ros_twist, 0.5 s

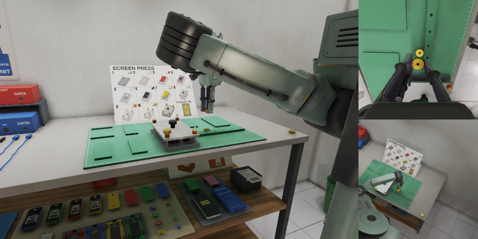R 643 89 110, 0 0 -100, -100 -5 0, 23. Base. Camera -40 462 284, 90 -33 -28, -34 -94 1

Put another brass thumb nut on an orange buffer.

twist: {linear: {x: 0.096, y: 0.189, z: 0.040}, angular: {x: -0.01, y: 0.00, z: 1.28}}
gripper: {position: 0.014}
cmd_vel: {linear: {x: 0.000, y: 0.000}, angular: {z: 0.000}}
